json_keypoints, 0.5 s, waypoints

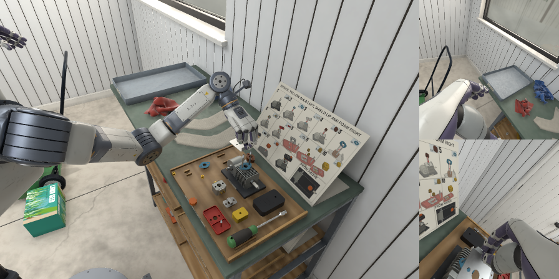R 439 -603 192, -11 -13 -99, -63 -76 17, 0, tips 15 41 124, 23 53 125, 7 52 125, -10 42 56, -22 41 51. L 518 273 437, 25 -72 -64, -91 -41 11, 96, tips 15 12 123, 21 -106 124, 4 -106 125, -13 -107 122, -28 -104 102. Camera -219 -630 739, 75 18 -63, 23 -97 0
{"right": {"points": [451.2, -587.0, 310.0, 444.8, -595.1, 190.0, 432.3, -610.4, 193.3], "thumb": [15.5, 41.0, 124.0], "index": [22.8, 53.2, 125.1], "middle": [7.2, 51.7, 125.0], "ring": [-9.9, 42.2, 56.0], "little": [-21.7, 41.3, 50.8]}, "left": {"points": [487.7, 360.0, 513.9, 465.4, 249.3, 443.2, 570.6, 296.7, 430.9], "thumb": [15.0, 12.0, 123.1], "index": [21.1, -105.6, 124.2], "middle": [4.0, -106.2, 125.3], "ring": [-12.6, -106.9, 121.5], "little": [-28.2, -104.4, 102.2]}}

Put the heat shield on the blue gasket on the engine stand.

{"right": {"points": [420.8, -616.7, 307.9, 413.2, -623.8, 187.9, 399.2, -638.4, 191.4], "thumb": [17.1, 56.2, 117.8], "index": [21.4, 46.0, 122.2], "middle": [5.3, 43.3, 121.2], "ring": [-10.0, 42.5, 56.0], "little": [-21.0, 40.5, 51.3]}, "left": {"points": [487.7, 359.6, 514.0, 465.5, 248.9, 443.1, 570.6, 296.5, 430.8]}}
